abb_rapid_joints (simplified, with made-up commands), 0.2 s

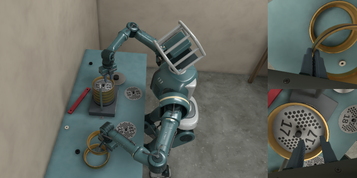R joints 109 30 -100 100 -74 87 -62, 445 -93 227, 0 0 -100, -76 -65 0, 32. L joints 85 78 -90 115 86 -86 87, 387 366 121, 0 1 -100, 76 -65 -1, 3. Torso joints 325. Base. Camera 265 1007 1353, 0 -67 -74, -100 -6 5
T_ROB_R: MoveAbsJ [108.7,29.7,-100.0,99.8,-74.2,86.7,-61.9], v10, fine, tool0;
T_ROB_R: g_MoveTo 32.2;
T_ROB_L: MoveAbsJ [85.2,77.6,-90.3,114.6,86.5,-86.3,86.9], v10, fine, tool0;
T_ROB_L: g_MoveTo 3.3;
Set_torso [324.6];
Set_base [0.0,0.0,0.0];

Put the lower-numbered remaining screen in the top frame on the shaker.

T_ROB_R: MoveAbsJ [111.6,36.5,-100.9,112.1,-73.0,85.7,-56.9], v300, fine, tool0;
T_ROB_L: MoveAbsJ [88.1,74.9,-87.9,121.3,89.5,-90.7,96.1], v300, fine, tool0;
T_ROB_L: g_MoveTo 0.3;
Set_torso [325.4];
Set_base [0.0,0.1,0.0];
